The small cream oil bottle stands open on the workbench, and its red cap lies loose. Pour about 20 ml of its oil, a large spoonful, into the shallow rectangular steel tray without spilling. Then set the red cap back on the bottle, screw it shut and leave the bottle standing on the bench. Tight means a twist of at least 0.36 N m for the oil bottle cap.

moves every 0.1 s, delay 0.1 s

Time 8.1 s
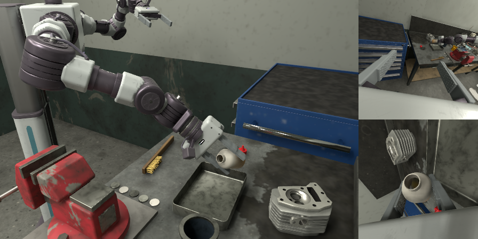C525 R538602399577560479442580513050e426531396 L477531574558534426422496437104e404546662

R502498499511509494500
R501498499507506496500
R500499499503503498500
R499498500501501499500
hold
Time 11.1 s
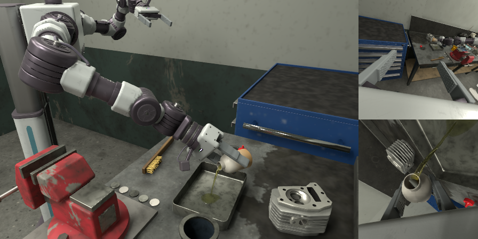C525 R540602396583551477468577556050e427532396 L477531574558534426422496437104e404546662

hold
hold
hold
hold
hold
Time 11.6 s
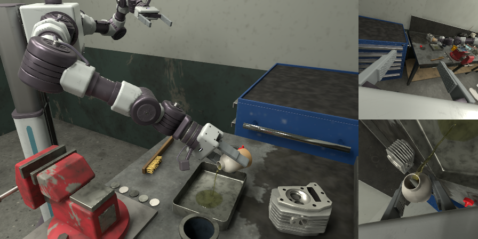C525 R540602396583551477468577556050e427532396 L477531574558534426422496437104e404546662

hold
hold
hold
hold
hold
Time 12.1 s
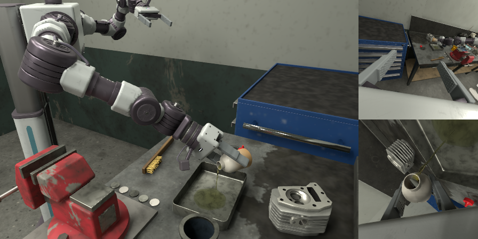C525 R540602396583551477468577556050e426532396 L477531574558534426422496437104e404546662

hold
hold
hold
hold
hold
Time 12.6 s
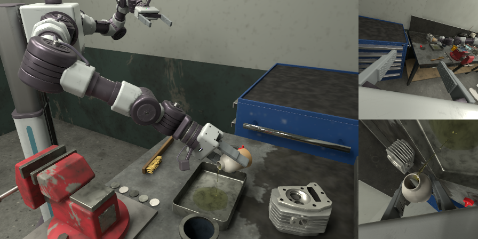C525 R540602396583551477468577556050e426532396 L477531574558534426422496437104e404546662

hold
hold
hold
hold
hold
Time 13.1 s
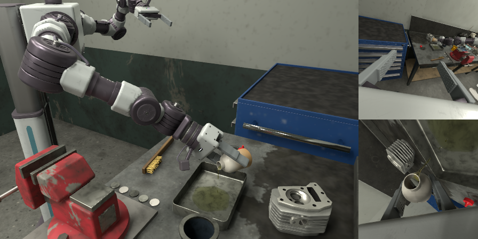C525 R540602396583551477468577556050e426532396 L477531574558534426422496437104e404546662

hold
hold
hold
hold
hold
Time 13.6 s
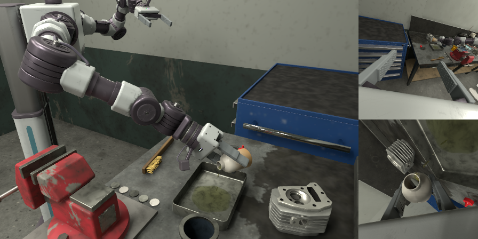C525 R540602396583551477468577556050e426532396 L477531574558534426422496437104e404546662

hold
hold
R498499501498498501500
R498499502495496503500
R498499503492494505500
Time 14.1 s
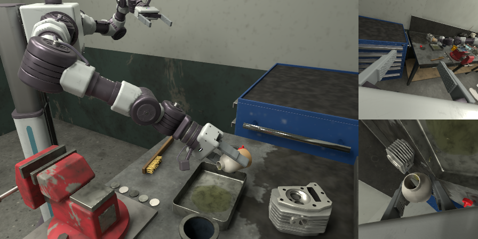C525 R540602396583552477466577554050e426532396 L477531574558534426422496437104e404546662

R497499504490493506500
R497499504490493506500
R497499504491494505500
R497499503492495504500
R497499502494496504500
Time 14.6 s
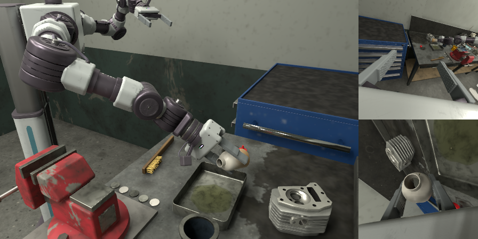C525 R539602398580556478454581537050e427532396 L477531574558534426422496437104e404546662

R498499502496497502500
hold
hold
hold
hold
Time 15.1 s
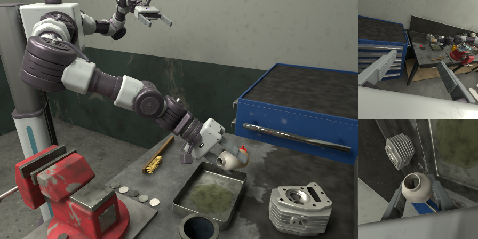C525 R539602398579557478450581531050e427532396 L477531574558534426422496437104e404546662

hold
hold
hold
hold
hold
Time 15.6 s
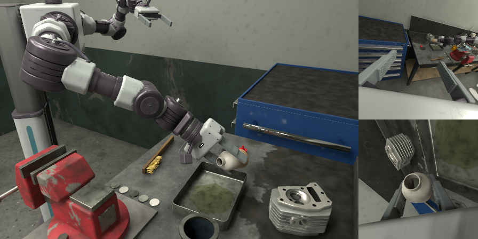C525 R539602398579557478450581531050e427532396 L477531574558534426422496437104e404546662

R497498501495496503500
R496498502490492505500
R495498504485487507500
R493498504481484509500 L499500500
R493497503478483509500 L504504492498502500500
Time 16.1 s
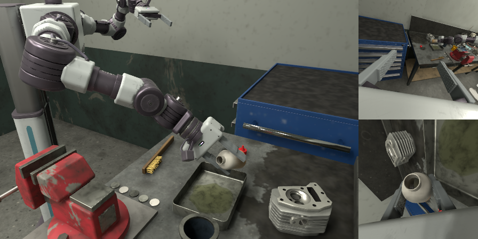C525 R537602399578560479441580512050e426532396 L477531574558534426422496437104e404546662

R493496502477482509500 L510509483496504500500
R493496501476481508500 L516515473494506501500
R493495502476480507500 L520518467493507501500
R492495511477480505500 L522522462492507501500
R491495524478479504500 L523524460492506500500
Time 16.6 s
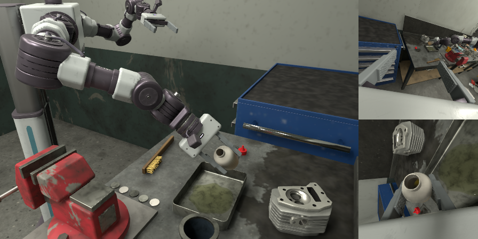C525 R534601400576562479435566461049e425530395 L485538562550528418417490445104e412554655

R491496542480478503500 L522527461493506500500
R491497557482477502500 L521530462494505500500
R491498567484477502500 L520533463495503500500
R490499569485477502500 L518536464497502500500
R490500569485477501500 L516538465498502499500
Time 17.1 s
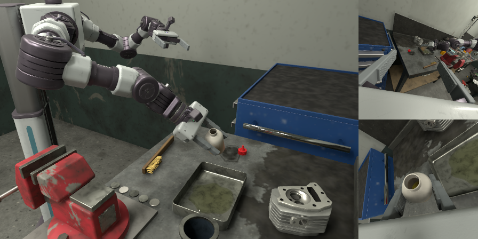C525 R530600424579560489456543421049e425531396 L496553543543519412412484454104e423569640

R490500569485477501500 L513540465
R490500569485478501500 L511542467500500499500
R490499569485478501500e531510515 L509543468501500498500
R489500570485477501500e535508519 L507545468502500497500
R490501568486478501500 L505545470504500497500
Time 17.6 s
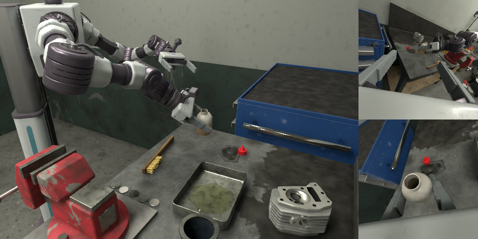C525 R526601458579561504491519402050e436535400 L503574525541518410411486457104e427581625

R490509562487480501500 L502546470505500496500
R491518553488483501500 L500546470505500495500
R492527533492489501500 L499543472505500495500
R495530516497494501500 L498539475505500496500
R497526503 L498530481504500497500
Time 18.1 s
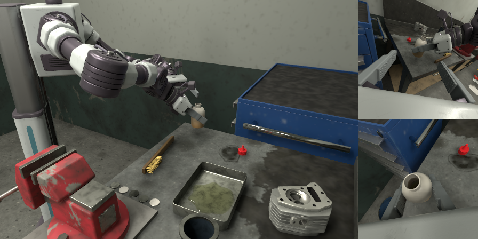C525 R522609483575564514519500402050e451542411 L504596510541522412410496457104e426590612

R497519500 L497523486503500497500
R498510500 L498512493
hold
hold
hold
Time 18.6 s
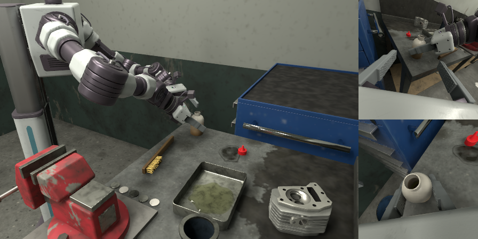C525 R521616483575564515520500402050e450546412 L504605505542524412410500457104e425593607

hold
hold
hold
L498498501
hold
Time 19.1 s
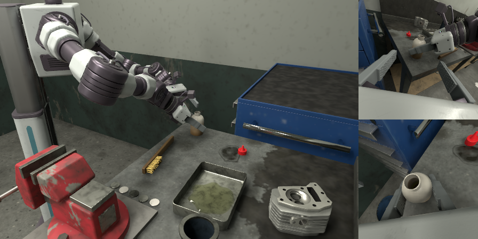C525 R521616483575564515520500402050e450546412 L504605505542524412410500457104e425593607

hold
hold
R499499500500500500526
hold
hold
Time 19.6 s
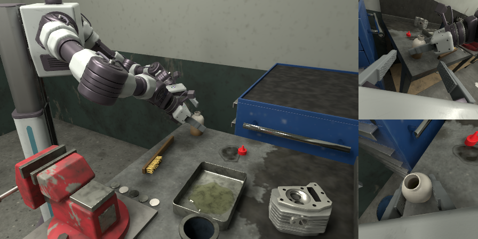C525 R521616483575565515520500402051e450546412 L504604505542524412410500457104e425593607

R499499501
hold
hold
hold
hold
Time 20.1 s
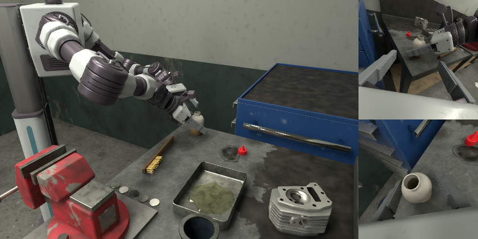C525 R521616483575565515520500402076e450546412 L504604505542524412410500457104e425593607

R498493501
R498481501
R497467501
R496456501
R500451496499499501500e506472500
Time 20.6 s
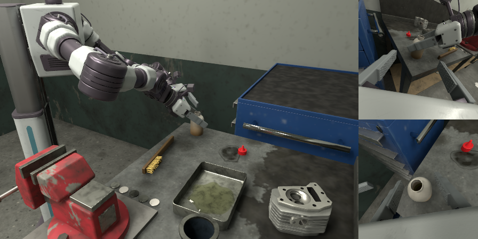C525 R521608483575564516520501402076e451543411 L504604505542524412410500457104e425593607

R508451487499498502500e500470496
R519463476499498503500
R529482467499498504500
R536496461499497504482
R538503459499496503500
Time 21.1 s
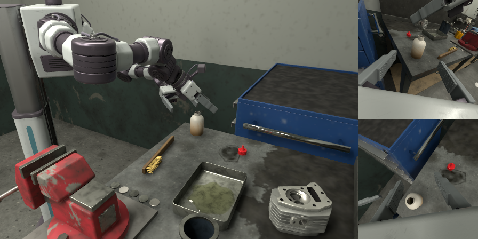C525 R529591473571568517523500403076e448532408 L503604505542524412410500457104e425593607

R539506459499496502500
R538510460498497503500
R534516464498497503500
R528523469499498502500
R521527476499498501500
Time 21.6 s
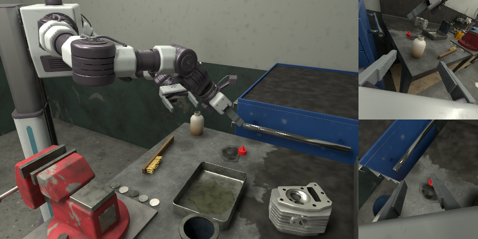C525 R548597454566572520529500404058e448533407 L504604505542524412410500457104e425593607

R515525483
R508518490499499500500
hold
hold
hold
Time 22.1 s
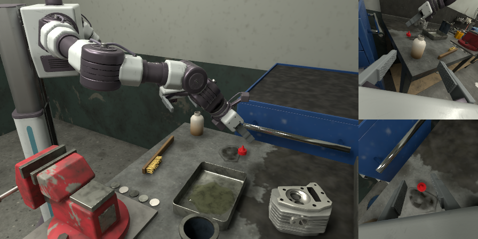C525 R554606447565573521531500405058e451537410 L504604505542524412410500457104e425593607

hold
R499512501500500500484e506501505 L503502491
R500524501e507506507 L508504480
R499529501e508512508 L513508468
R499526500 L517510463501500500470
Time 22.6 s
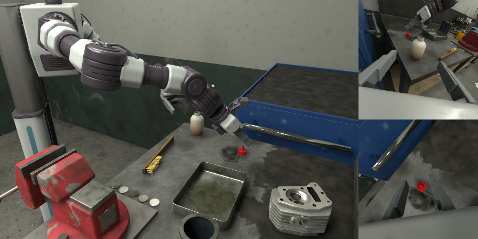C525 R554612447565573521531500405044e452537411 L506606500542524412410500457104e427593604

R499520501 L517509462
R498515501 L515508465
R498508502 L513508471500499500500
L510505478
L507504484
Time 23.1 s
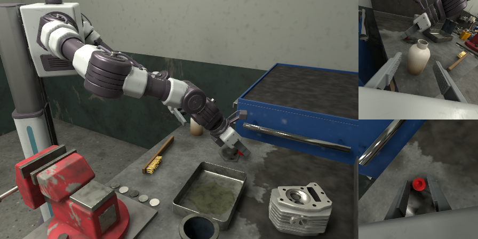C525 R554621447565573521531500405042e453542413 L514611482542524412410500457074e435589586

L505502487
L502501493
hold
hold
R499498501500500500460 L498499501500500500460
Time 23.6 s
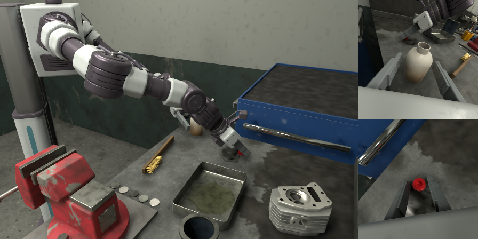C525 R554621447565573521531500405042e453542413 L516612477542524412410500457074e437586580

R499499501500500500460 L499499501500500500460
R499499500500500500460 L499499500500500500460
R498499500500500500464 L499498500500500500460
L498498501500500500460
L498499501500500500490
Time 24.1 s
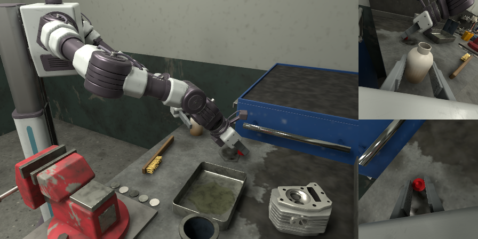C525 R554621447565573521531500405028e453542413 L516612477542524413410500457050e437586579

L498499501500500499490
L498498501500500499490e499501495
hold
hold
hold
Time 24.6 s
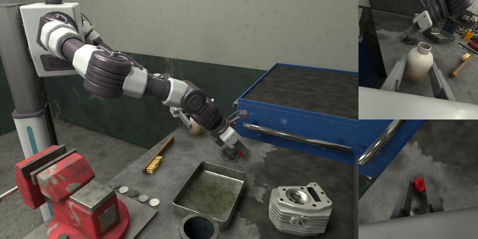C525 R554621447565573521531500405028e453542413 L516612478542524413410501457050e436587579

hold
L499499501
hold
hold
R499485502500498500500
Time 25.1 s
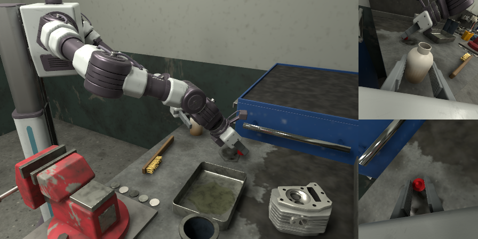C525 R554621447565573521531500405028e453542413 L516612478542524413410501457050e436587579

R497470503500495500500
R491455508500490500500
R483449515500485500500
R474448523500481500500
R465452530500479500500
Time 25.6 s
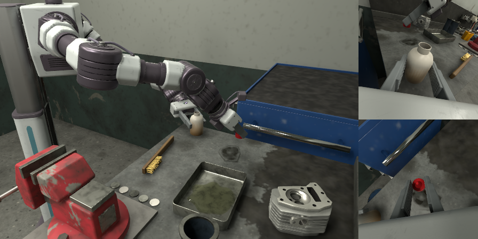C525 R550604451561573530545500411028e450536409 L516612478542524413410501457050e436587579

R455464537500477500500
R449475542500477501500
R447488544500477501500
R447495544500478501500
R452501538500481501500
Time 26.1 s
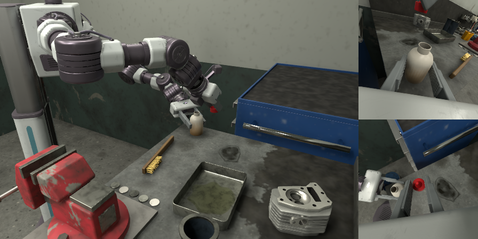C525 R528590469546573550574499433028e442530403 L516612478542524413410501457050e436587579

R460505531501484501500
R473510521501487500500
R485513511500491500500
R493509505
R497503502
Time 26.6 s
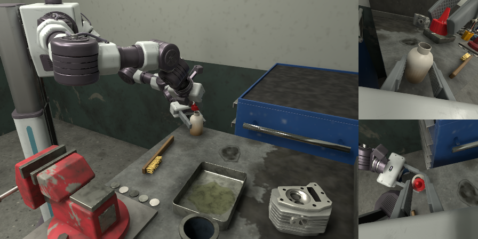C525 R514594480533573559587499452028e440531402 L516612478542524413410501457050e436587579

hold
hold
hold
R499500502502500499500
R500501504505500498500
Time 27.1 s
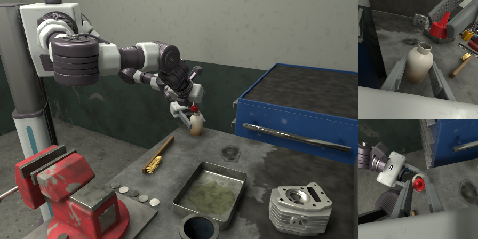C525 R514594480533573559588499452028e440531402 L516612478542524413410501457050e436587579

R500502506507500496500
R500502506508500495500
R500502506509500495500
R501502505509500495500
R501502505508500495500
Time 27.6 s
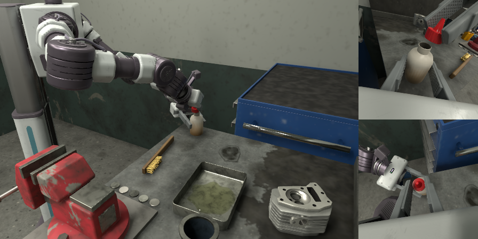C525 R514596483538563568588500452028e437533401 L516612478542524413410501457050e436587579

R501502504507500496500
R500502503
R500503502
R500502504
R500501504
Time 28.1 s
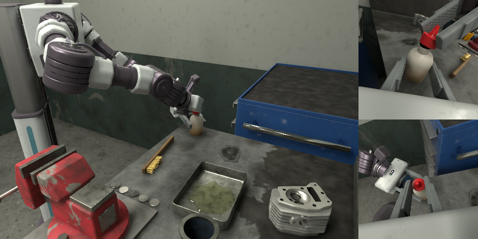C525 R515598484540556573588500452028e436535400 L516612478542524413410501457050e436587579

R501500505
R501500504497500501500
R500501504492500504500
R499502503488500506500e518494509 L498499500500500500500
R499502503487500507500
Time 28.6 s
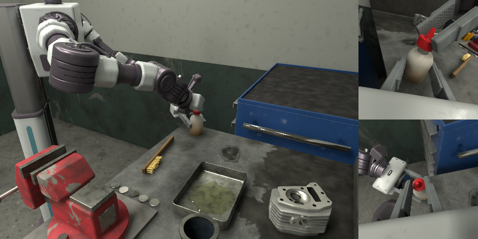C525 R516599485538562569588500452028e438535402 L516612478542524413410500457050e436587579

R499502501489500506500
R498502500493500504500
R498502500
R498501500
hold
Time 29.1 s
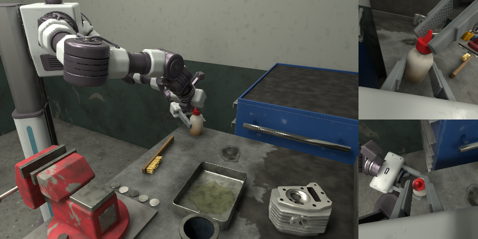C525 R516601485533573560587500452028e444533405 L516612478542524413410500457050e436587579

hold
hold
R499498501500500500514
hold
hold
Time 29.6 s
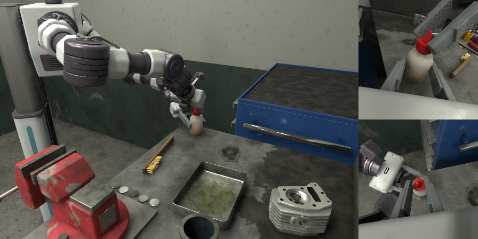C525 R516601485533573560587500452028e444533405 L516612478542524413410500457050e436587579

hold
hold
hold
hold
hold
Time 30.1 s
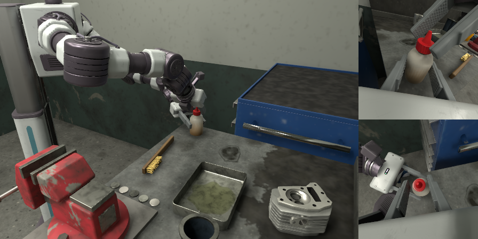C525 R516600485533573560588500452042e444533405 L516612478542524413410500457050e436587579

R498500500498498501500
R497500501495495502500
R497500501491491504500
R497501501487487505500
R497501500484485506500
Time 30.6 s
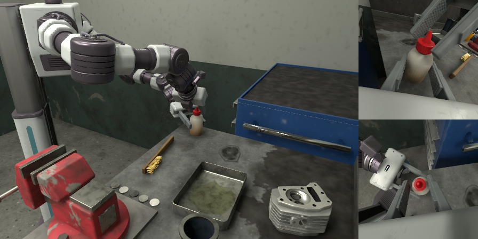C525 R515601485525579556591500459042e448532407 L516612477542524413410500457050e436587579

R496501500483483506500
R496501499482483505500
R496501498481482504500
R497502497480483503500e531479536
R497502497480482502500e529476539
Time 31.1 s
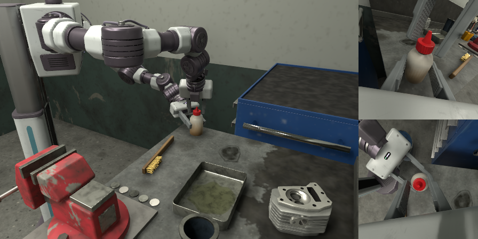C525 R514602484505594535599499487042e462526420 L516612477542524413410500457050e436587579

R498502497481483500500e524473538
R498502497482484499500e520472537
R498501496484486499500e516475534
R498500497487489499500e512479529
R499500498491493499460
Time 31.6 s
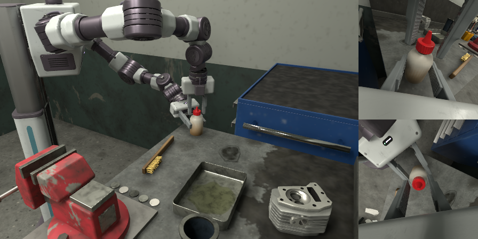C525 R514603482499600506599500515042e473513437 L516612478542524413410500457050e436587579

R499500499496496499460
R499500500499499500460
R498500500500500500500
R498499501
hold
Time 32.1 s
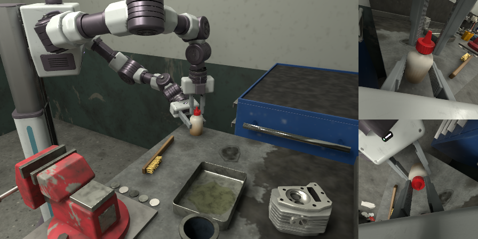C525 R514604482500600500598500519028e475510442 L516612478542524413410500457050e436587579

hold
hold
hold
hold
hold
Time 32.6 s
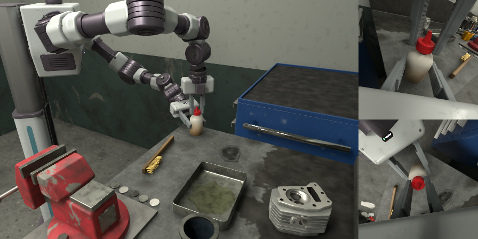C525 R514604482500600500598500519028e475510442 L516612478542524413410500457050e436587579

R498499501500502500500
R498500501500519500500
R498501501500539500500
R498503501500552500500
R498503500500554500500
